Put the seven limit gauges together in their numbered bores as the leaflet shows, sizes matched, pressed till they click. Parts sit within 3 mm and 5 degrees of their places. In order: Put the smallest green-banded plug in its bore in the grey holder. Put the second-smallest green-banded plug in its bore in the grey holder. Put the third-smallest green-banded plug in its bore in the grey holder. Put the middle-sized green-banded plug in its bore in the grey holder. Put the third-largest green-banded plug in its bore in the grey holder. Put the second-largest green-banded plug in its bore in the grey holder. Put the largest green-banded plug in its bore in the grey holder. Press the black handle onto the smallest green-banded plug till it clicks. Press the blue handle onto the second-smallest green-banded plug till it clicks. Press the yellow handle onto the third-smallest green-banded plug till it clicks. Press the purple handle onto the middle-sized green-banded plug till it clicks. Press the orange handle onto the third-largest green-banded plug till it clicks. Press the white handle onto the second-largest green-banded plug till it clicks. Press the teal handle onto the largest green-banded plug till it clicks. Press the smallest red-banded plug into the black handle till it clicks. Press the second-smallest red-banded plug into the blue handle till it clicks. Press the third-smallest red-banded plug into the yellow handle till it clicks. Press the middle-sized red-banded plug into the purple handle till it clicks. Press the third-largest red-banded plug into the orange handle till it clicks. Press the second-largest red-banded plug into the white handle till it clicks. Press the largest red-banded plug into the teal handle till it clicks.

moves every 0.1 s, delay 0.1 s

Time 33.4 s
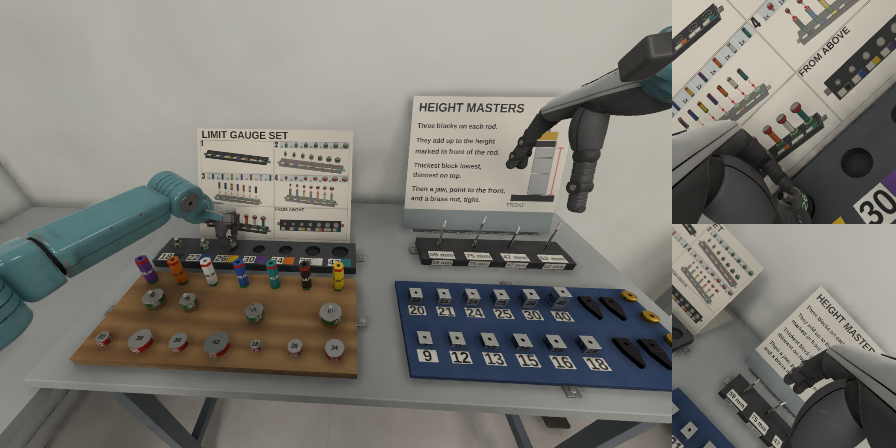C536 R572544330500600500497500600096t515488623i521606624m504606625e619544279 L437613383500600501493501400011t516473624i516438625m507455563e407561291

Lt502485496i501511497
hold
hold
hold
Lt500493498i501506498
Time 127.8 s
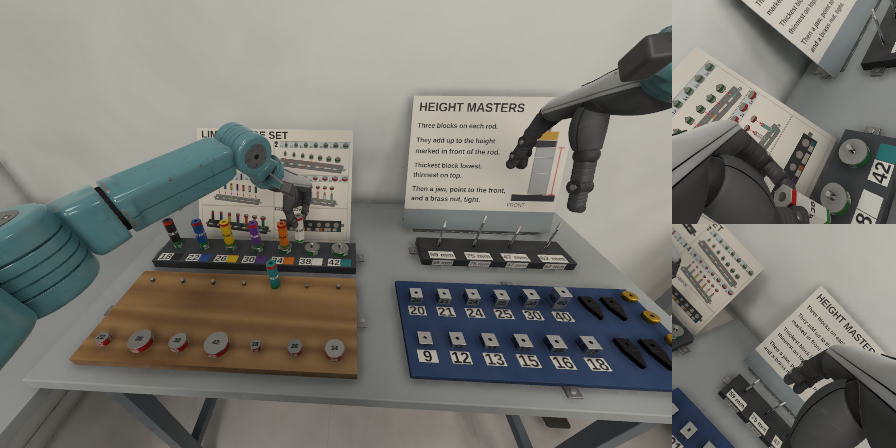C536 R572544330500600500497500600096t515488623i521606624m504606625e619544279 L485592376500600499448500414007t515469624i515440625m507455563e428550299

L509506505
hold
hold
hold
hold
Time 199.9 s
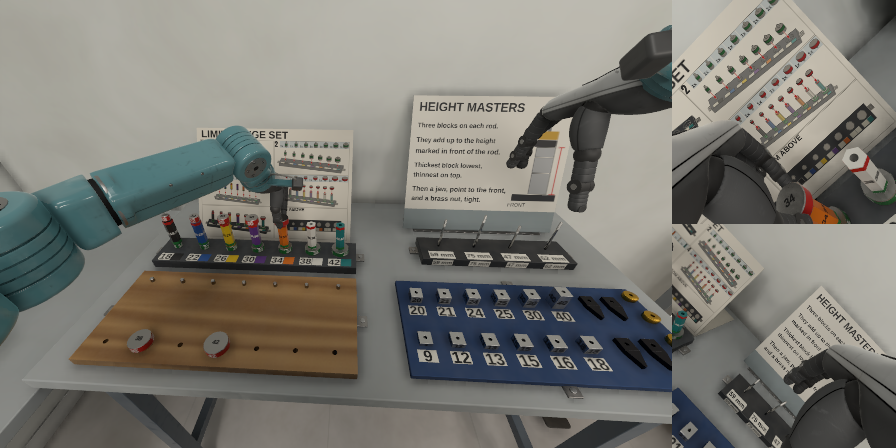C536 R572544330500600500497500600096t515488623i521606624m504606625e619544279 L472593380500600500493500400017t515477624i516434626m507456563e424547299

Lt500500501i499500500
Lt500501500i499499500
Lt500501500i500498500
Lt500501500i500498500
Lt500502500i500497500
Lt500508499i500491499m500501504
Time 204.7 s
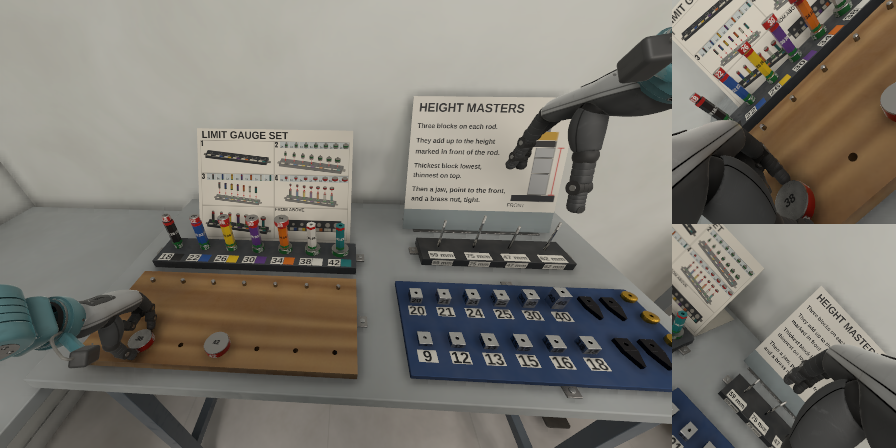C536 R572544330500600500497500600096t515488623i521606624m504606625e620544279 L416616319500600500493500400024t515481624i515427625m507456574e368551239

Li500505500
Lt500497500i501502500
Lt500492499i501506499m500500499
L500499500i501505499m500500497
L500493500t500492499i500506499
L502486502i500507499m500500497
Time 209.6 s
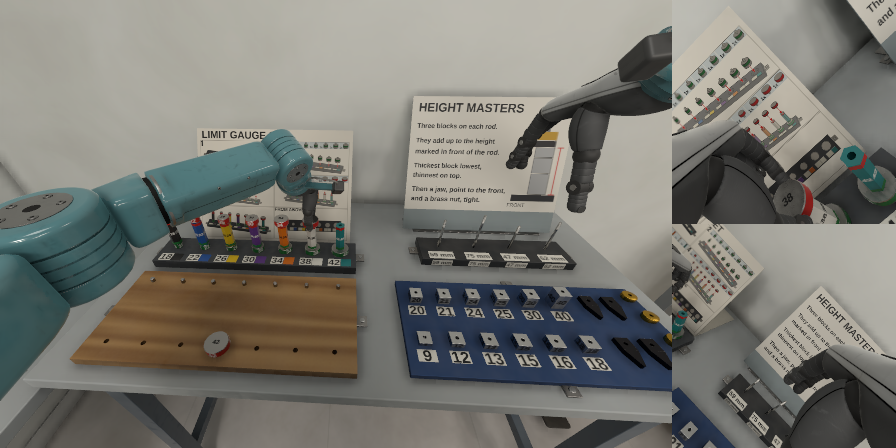C536 R572544330500600500497500600096t515488623i521606624m504606625e619544279 L490594379501600501493501400019t515478624i515431625m507455563e437547301

L499504500
L500498501
L500495501
L500493500
L501493500
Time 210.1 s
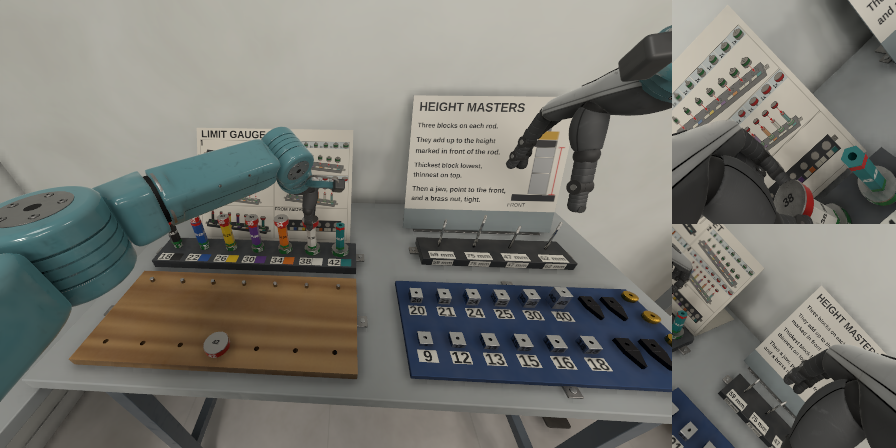C536 R572544330500600500497500600096t515488623i521606624m504606625e619544278 L489593379500600500493500400019t515478624i515431625m507455563e437546301

L501494500
hold
L500498500
hold
L500500500t501482496i503517496
L500504500t500484496i502516496
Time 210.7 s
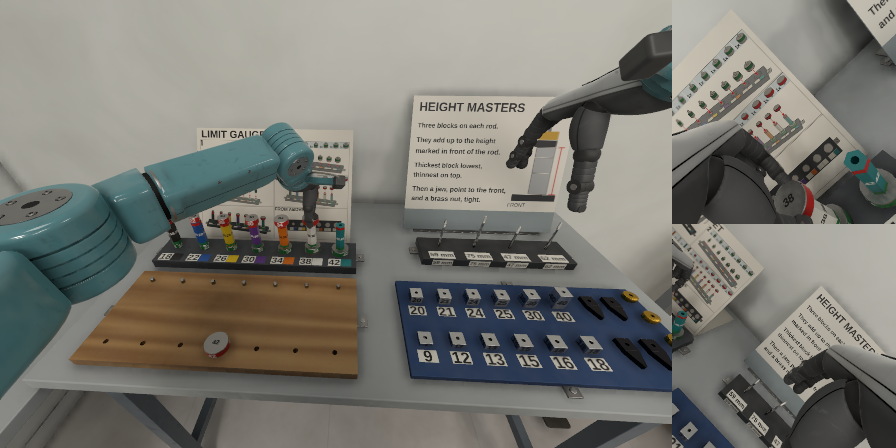C536 R572544330500600500497500600096t515488623i521606624m504606625e619544278 L490592379500600500493500400019t515478624i515431625m507455563e438546301

L500504500t500485497i502515497
L500502500t500486497
Li503514496
Lt501486497
Li502514496
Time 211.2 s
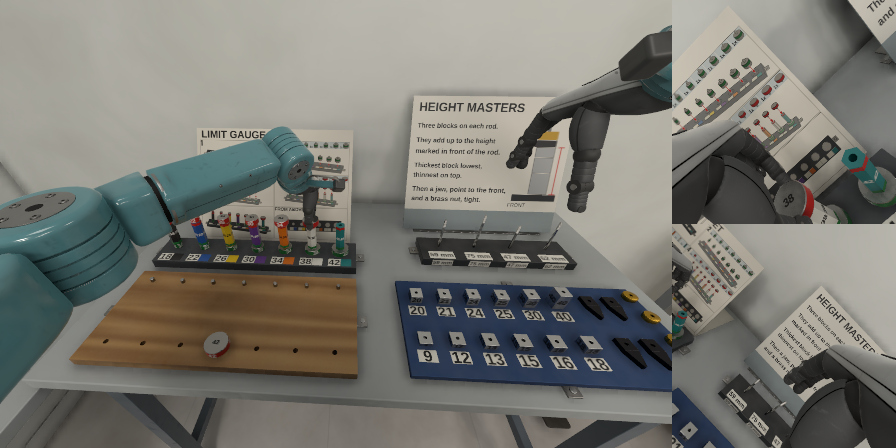C536 R572544330500600500497500600096t515488623i521606624m504606625e619544279 L490593379500600500493500400020t515478624i515431625m507455563e438546301

Li501513497
Lt501490498i501510498
Lt500497499i500503499
Lt500501500i501500500
Lt500501500i500499500
Lt500501500i500498500
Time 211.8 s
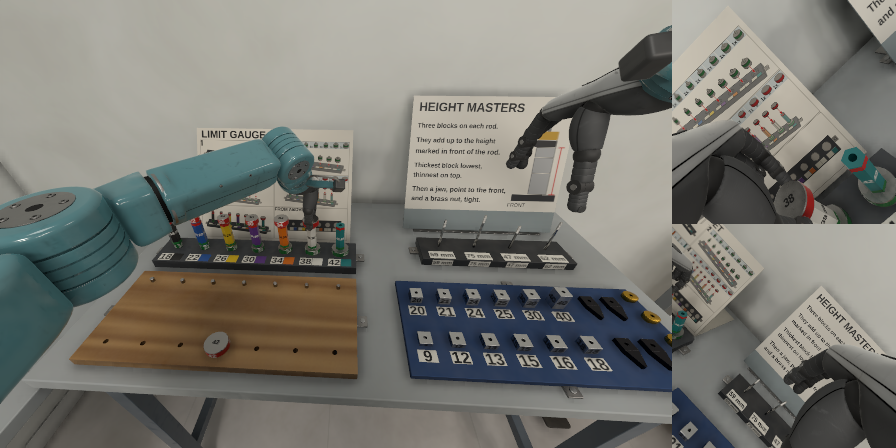C536 R572544330500600500497500600096t515488623i521606624m504606625e619544279 L490593379500600500493500400022t515480624i516430625m507455563e438546301

Lt500502500i500497500
Lt500505500i500494500m500500502
Lt500511500i500489500m500501505
Li499489500m500502507
Lt500506500m500501507
Lm499500506
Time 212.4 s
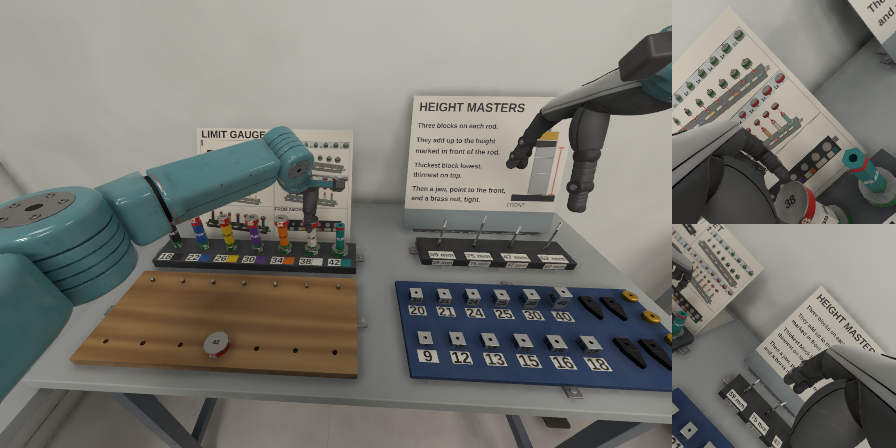C536 R572544330500600500497500600096t515488623i521606624m504606625e619544279 L490593379500600500493500400036t515489624i516419625m507457568e438546301

hold
hold
Lm500500501
L500499499
L500493499
L498486498
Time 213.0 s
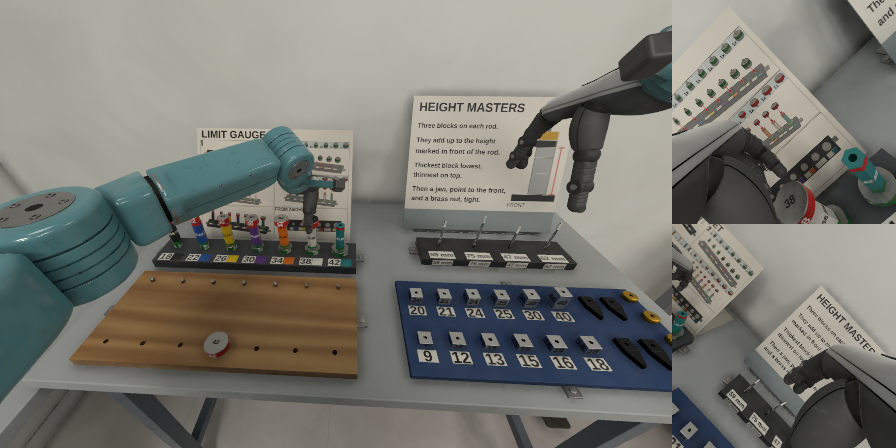C536 R572544330500600500497500600096t515488623i521606624m504606625e619544279 L490593379500600500493500400040t515491624i515416625m506457574e438546301

L492485488
L486488477
L478495465e456493492
L474503458e450496487
L473511455e452502484
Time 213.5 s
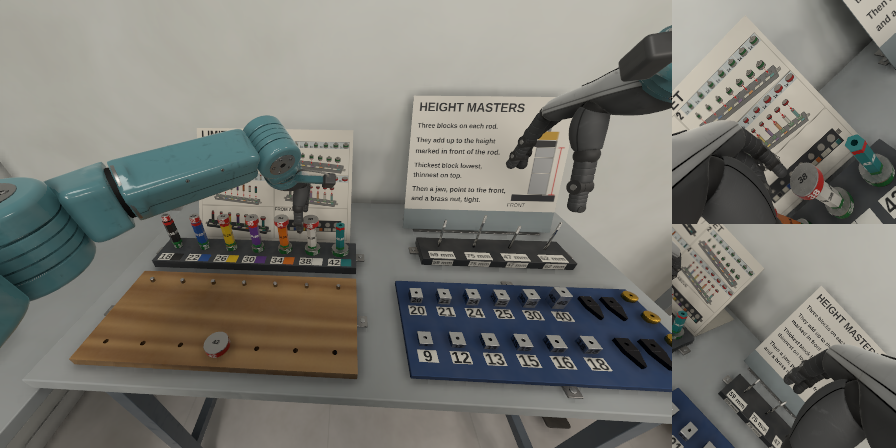C536 R572544330500600500497500600096t515488623i521606624m504606625e619544279 L484587370500600501493501400040t515491624i515416625m506457574e425543299

L473517455e456506482
L473519456
L473520456
L473520456
L473520455
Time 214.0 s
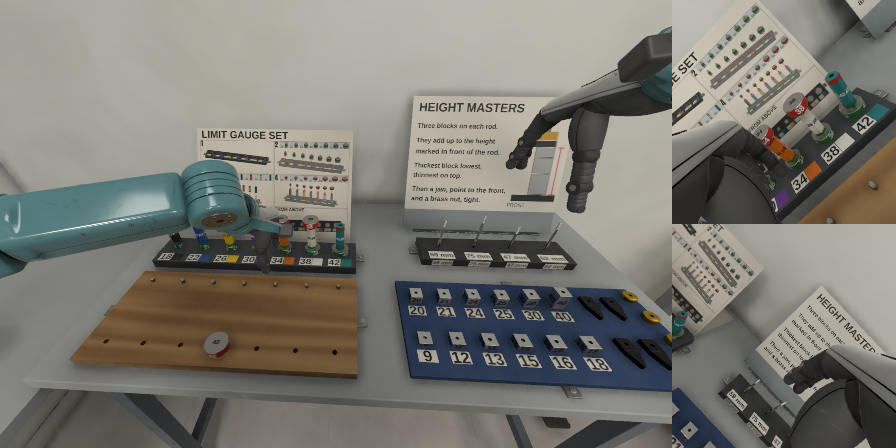C536 R572544330500600500497500600096t515488623i521606624m504606625e620544278 L470595348500600501493501400040t515491624i515416625m506457574e402546289

L473520456
L474520457e470507471
L476518460e474504472
L479515464
L484512472
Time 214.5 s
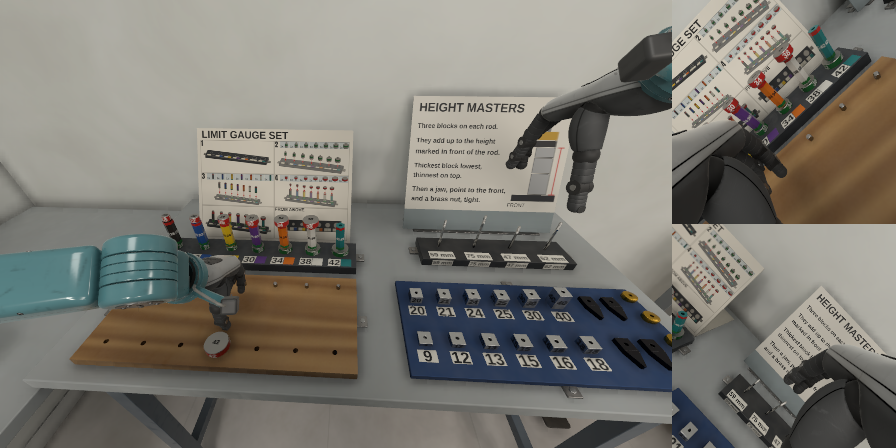C536 R572544330500600500497500600096t515488623i521606624m504606625e620544279 L456605325500600501493501400040t515491624i515416625m506457574e385550275

L488509480
L493505490
hold
hold
L501500500
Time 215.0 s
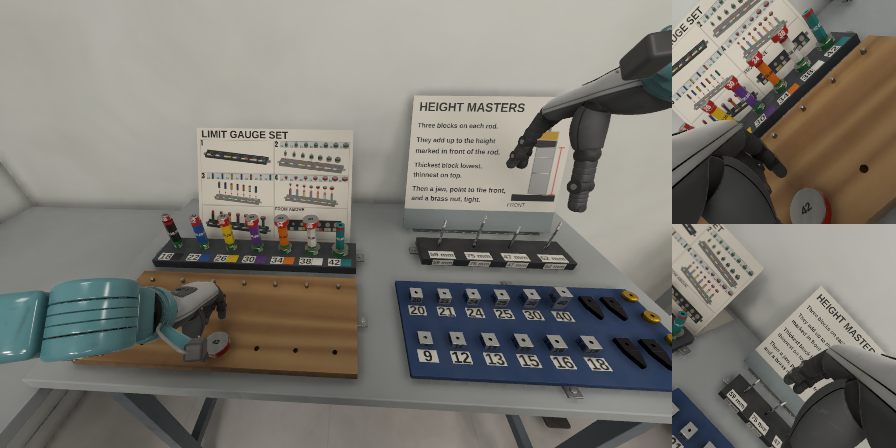C536 R572544330500600500497500600096t515488623i521606624m504606625e619544279 L450609316500600501493501400040t515491624i515416625m506457574e379552267

hold
L500503500t500495500i500505500
L500510500
L500514500i500505500
L500514500t500496500i500505500
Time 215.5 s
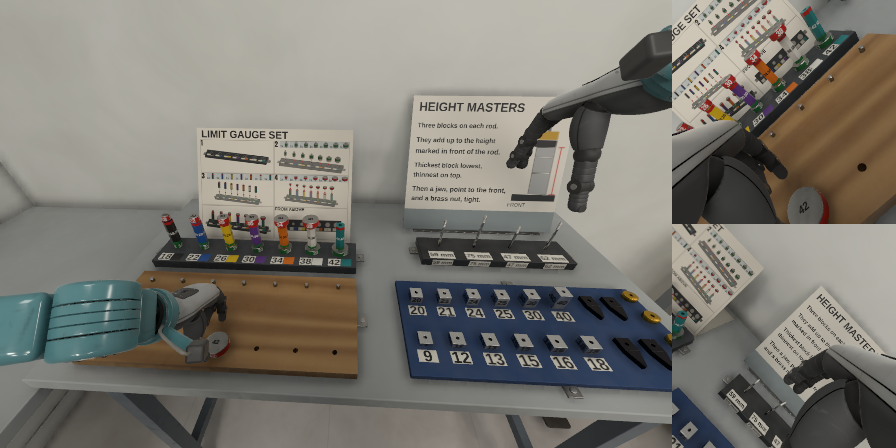C536 R572544330500600500497500600096t515488623i521606624m504606625e619544279 L451610316500600500493500400035t515488624i515419625m506457574e379553268

L500510500i500505500
L500507500t500497500i500505500
Lt500496500i500505500
L500502500t500496500i500505500
Lt500496500i500505500
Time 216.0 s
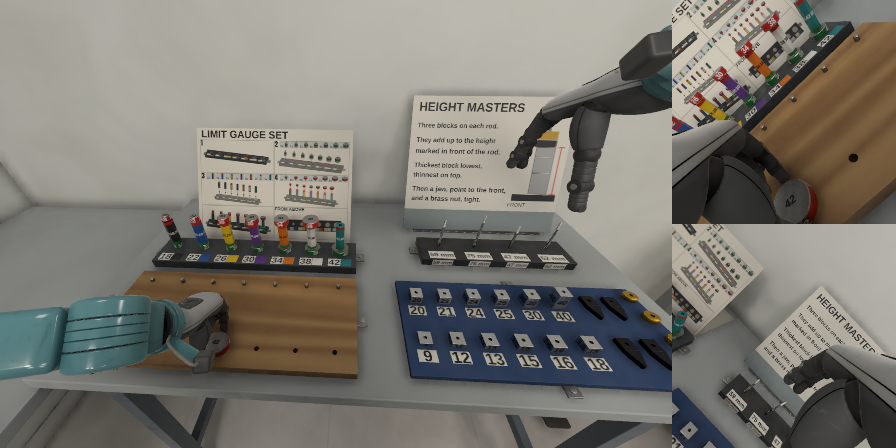C536 R572544330500600500497500600096t515488623i521606624m504606625e619544279 L451615316500600500493500400027t515484624i515426625m506457574e380555268

Lt500501500i500505500
Lt500497500i500503500
Lt501492499i501507499m500500498
Lt501486498i501512497m500500497
Lt501486498i501513497m500500497
L500496500t501485497i501514496m500500497
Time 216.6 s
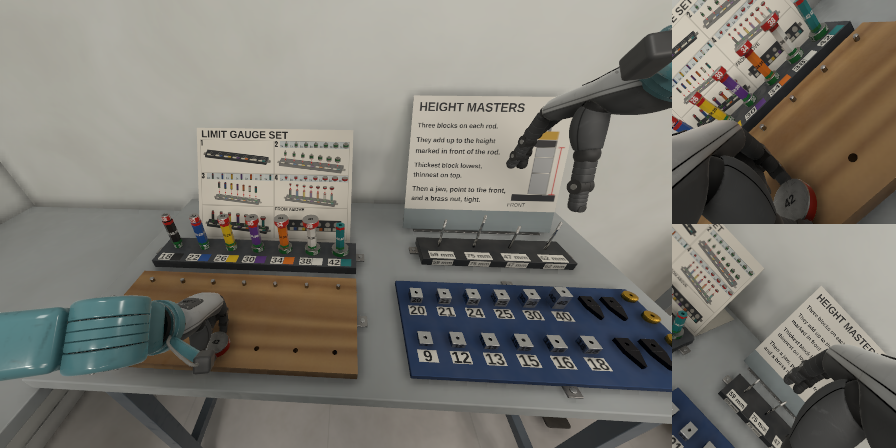C536 R572544330500600500497500600096t515488623i521606624m504606625e619544279 L451615316500600500493500400023t515481624i515430626m506457572e380555268

L500489500i502514497m500500497
L504483505m500500497
L512480513m500500497
L521479523e519488526
L529480532m500500497
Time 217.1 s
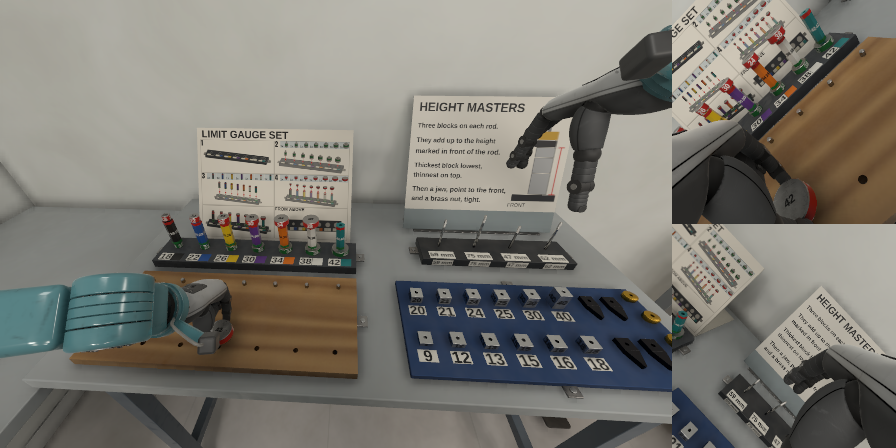C536 R572544330500600500497500600096t515488623i521606624m504606625e620544279 L454609320500600500493500400023t515481624i515429626m506457567e381553270

L533482537
L534483538
L534482538m500499498
L534482538
L534483538e541489525
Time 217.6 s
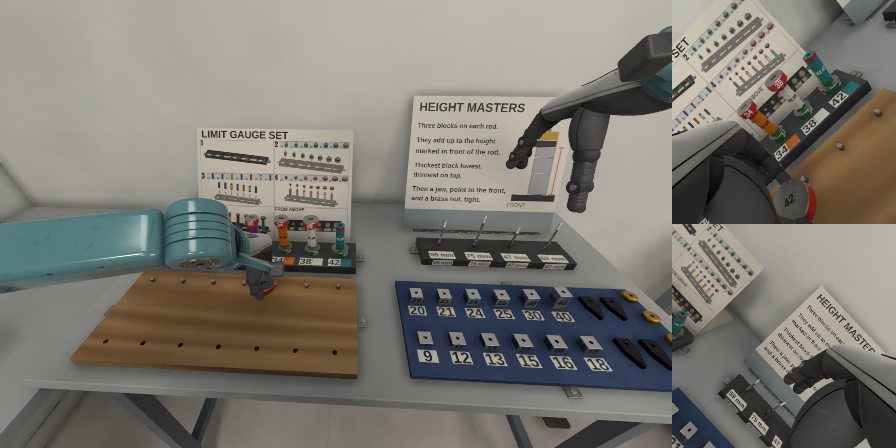C536 R572544330500600500497500600096t515488623i521606624m504606625e619544279 L471600339500600500493500400023t515481624i515429626m506456564e398549287

L534483538
L534482538
L534482538
L534483538
L535485539
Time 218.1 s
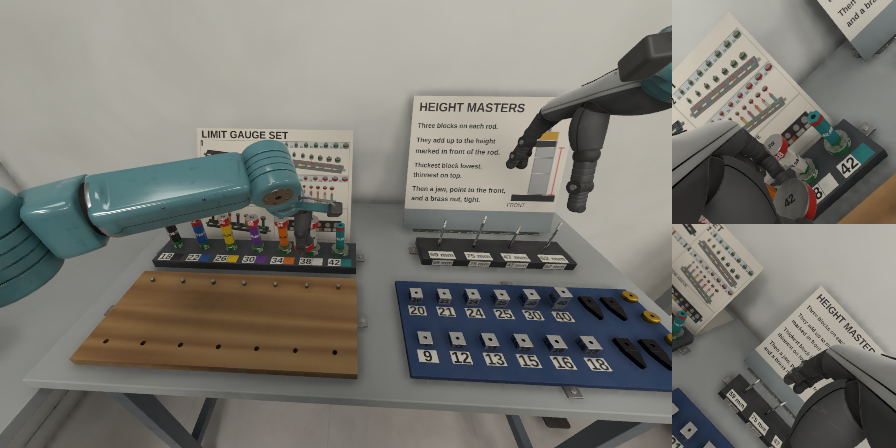C536 R572544330500600500497500600096t515488623i521606624m504606625e619544279 L490591359500600499493499400023t515481624i515429626m506456563e421544298

L533488538
L530492535
L524496528
L518502521
L511505513
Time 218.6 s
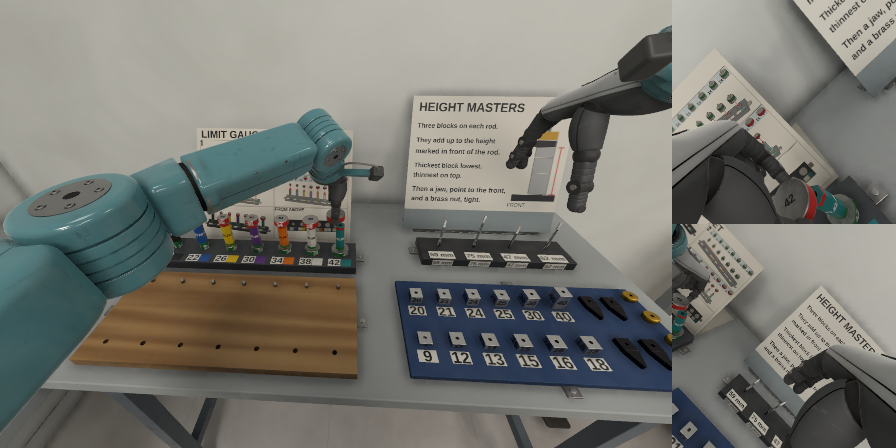C536 R572544330500600500497500600096t515488623i521606624m504606625e619544279 L505587375500600499493499400023t515481624i515429626m506456563e448543300

L504503506
hold
hold
hold
hold
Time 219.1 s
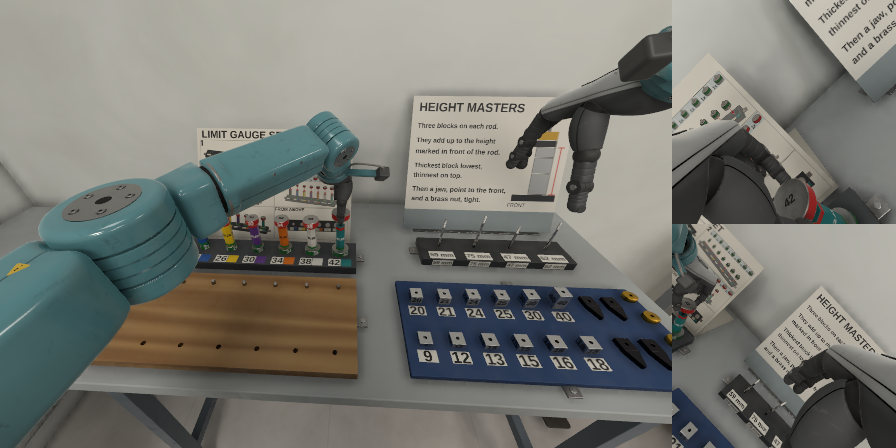C536 R572544330500600500497500600096t515488623i521606624m504606625e619544279 L507588378500600500493500400023t515481624i515429626m506456563e455544300

hold
L500503501
L500506501
L500507500
L500506500
L500505500
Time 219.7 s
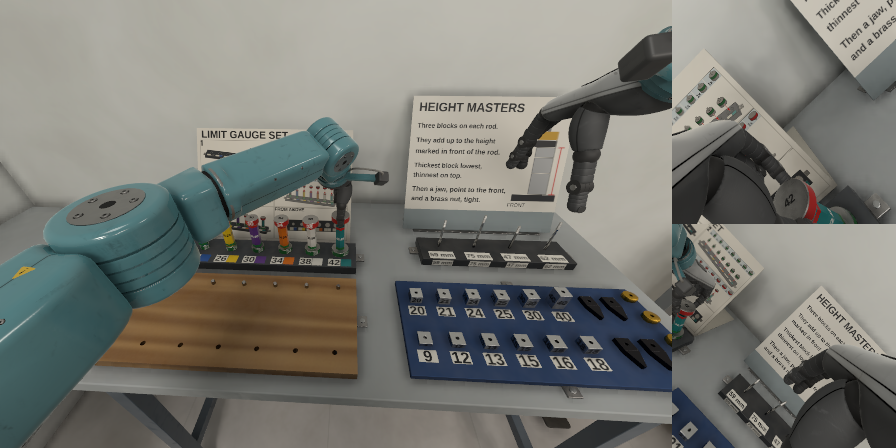C536 R572544330500600500497500600096t515488623i521606624m504606625e619544278 L507590378500600500493500400023t515481624i515429626m506456563e455545300

L500504500
L500503500
hold
hold
L500505500t501484497i502517495m500499499
L500509500t501480496i502520494
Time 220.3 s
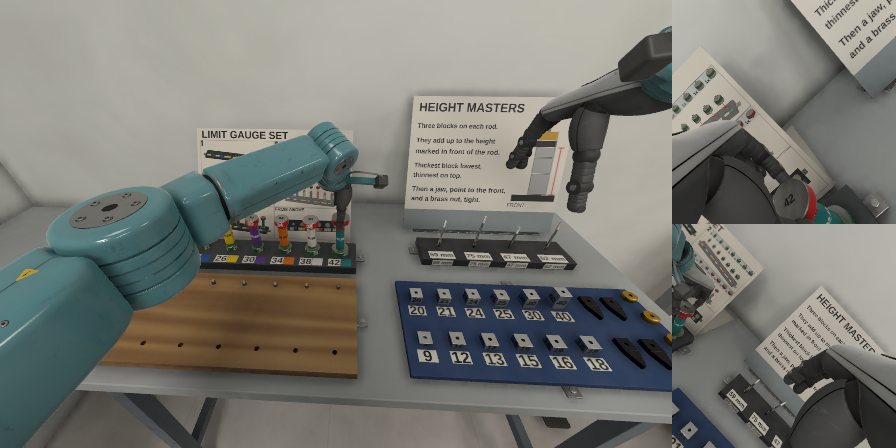C536 R572544330500600500497500600096t515488623i521606624m504606625e619544279 L507591378500600500493500400023t515481624i515430626m506456563e455546300

L499512500i503521494
L498512499t502479495
L498513499
L498513499
hold
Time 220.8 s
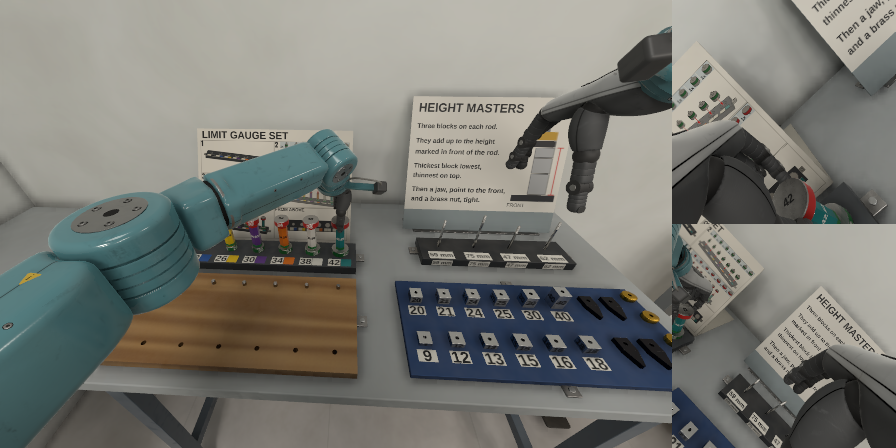C536 R572544330500600500497500600096t515488623i521606624m504606625e620544279 L507594378501600501493501400023t515480624i516430625m506455563e454547300

hold
L500504501
L501498501
L501495501e504493500
L500493500
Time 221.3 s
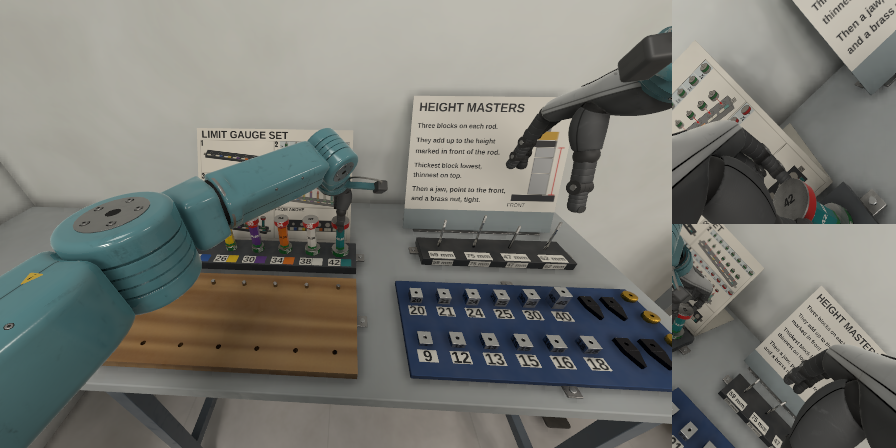C536 R572544330500600500497500600096t515488623i521606624m504606625e619544278 L507594378500600500493500400023t515481624i516430625m506455563e455547300

L500493500
hold
hold
hold
L500501499t502481496i502520494
L500503499t502482497i502518495
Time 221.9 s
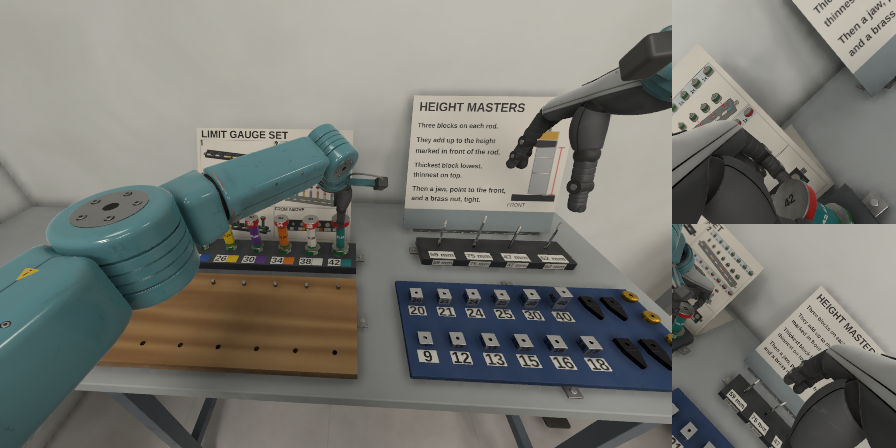C536 R572544330500600500497500600096t515488623i521606624m504606625e619544278 L507592378500600500493500400023t515480624i516430625m506455563e455546300

L500503500t502483497i501517495
Lt501484497i501516496
hold
Lt501485497i502515496
hold
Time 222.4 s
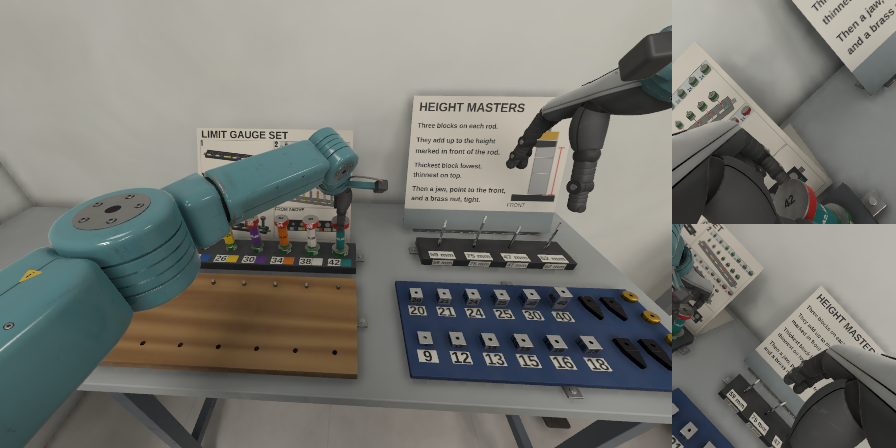C536 R572544330500600500497500600096t515488623i521606624m504606625e619544279 L507593378500600500493500400025t515482625i514429626m506455563e455546300

Lt501492499i501507499
Lt500499500i499500500
Lt500501500i500499500
Lt500501500i500499500
Lt500502500i500498500
Lt500502500i500497500
Lt500507500i500491500m500501504
Lt500505500i500493500m500502507
Lt500502500i501495500m500501508
Lt500499500m500501507
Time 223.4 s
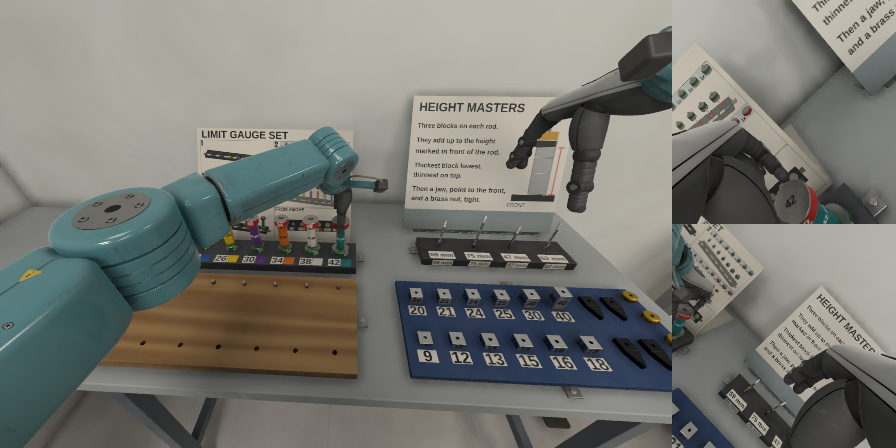C536 R572544330500600500497500600096t515488623i521606624m504606625e619544279 L507593378500600500493500400035t515488625i514420626m506456567e455546300

Lm500500505
hold
L500496500
L500489500m500500501
L497483494
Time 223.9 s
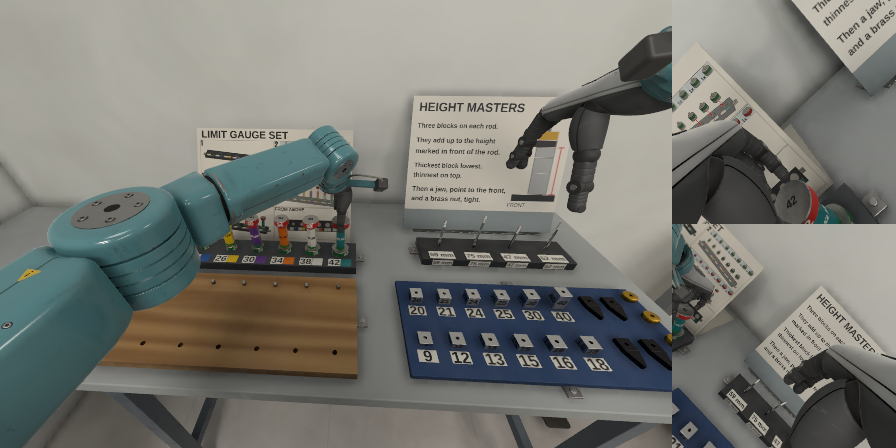C536 R572544330500600500497500600096t515488623i521606624m504606625e619544279 L507592378500600500493500400034t515487625i515420626m506457574e455546300

L491480483
L484480472
L479481461
L476483454e449485496
L475483452
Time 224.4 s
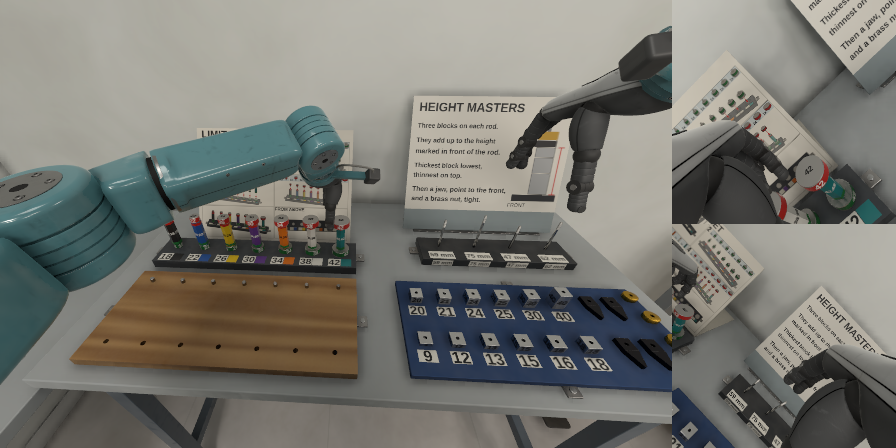C536 R572544330500600500497500600096t515488623i521606624m504606625e620544278 L500582365500600501493501400034t515487625i515420626m506457574e439541301

L477484454
L479486458
L482489466
L486491474
L491494483
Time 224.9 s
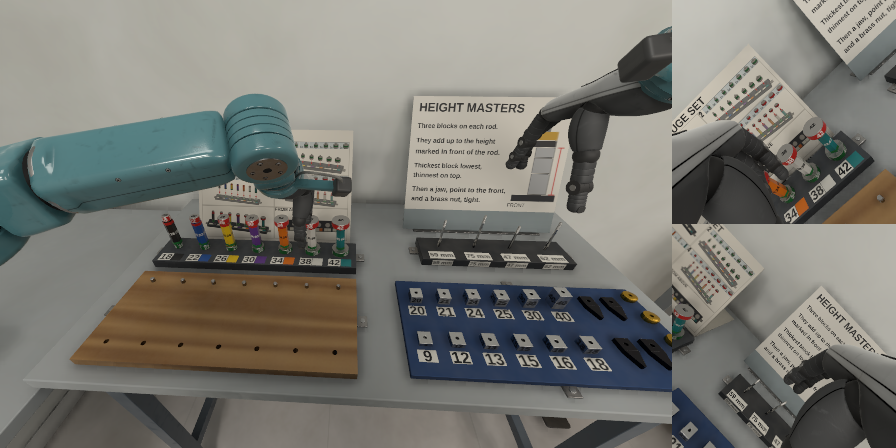C536 R572544330500600500497500600096t515488623i521606624m504606625e620544279 L489575344500600501493501400034t515487625i515420626m506457574e418536296

L496497492
hold
hold
hold
hold
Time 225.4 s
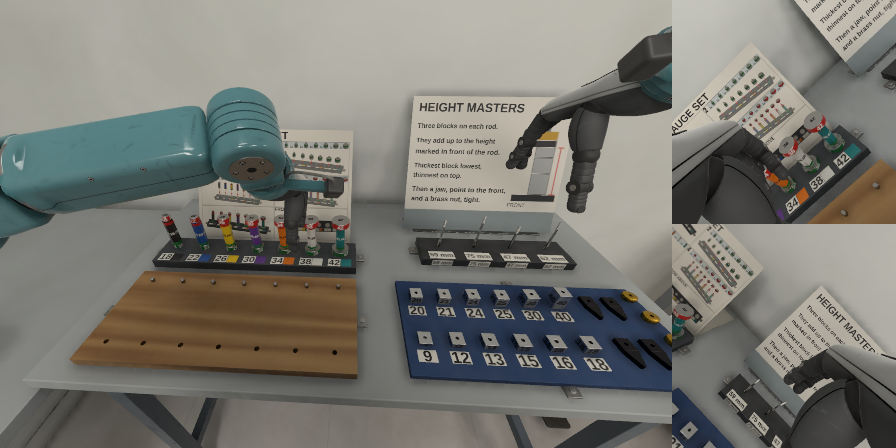C536 R572544330500600500497500600096t515488623i521606624m504606625e619544279 L487574341500600500493500400034t515487625i515420626m506457574e415535295

hold
hold
hold
hold
hold
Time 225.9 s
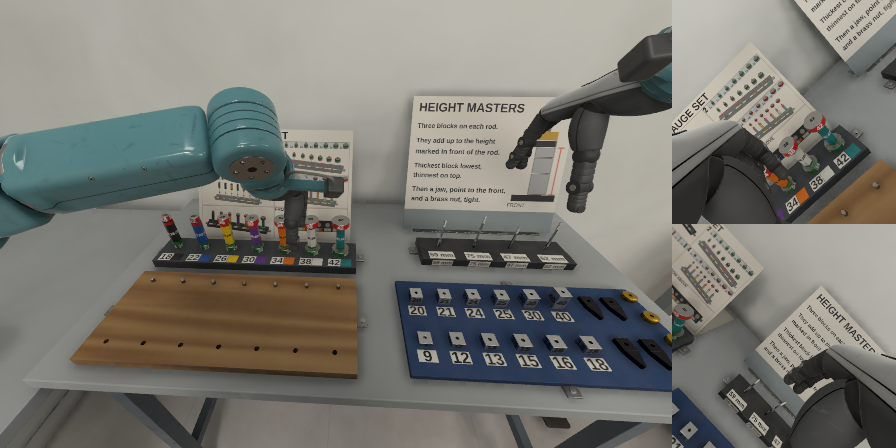C536 R572544330500600500497500600096t515488623i521606624m504606625e619544279 L487574341500600500493500400034t515487625i515420626m506457574e415535295

hold
hold
hold
hold
hold
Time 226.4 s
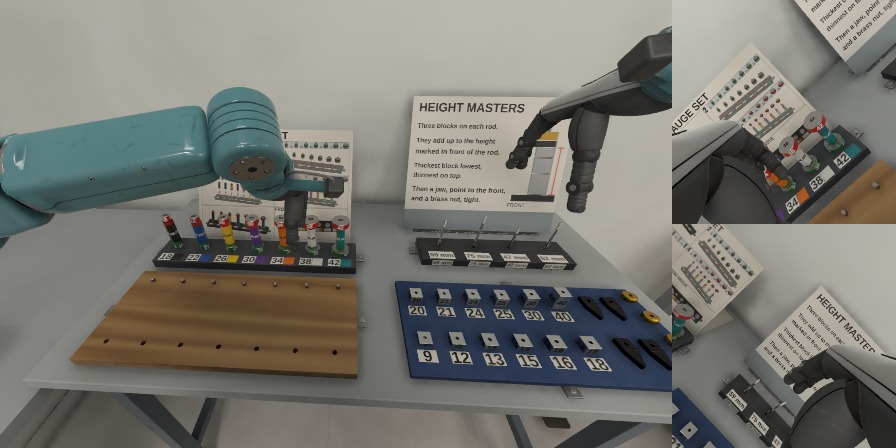C536 R572544330500600500497500600096t515488623i521606624m504606625e619544279 L487574341500600500493500400034t515487625i515420626m506457574e415535295

done
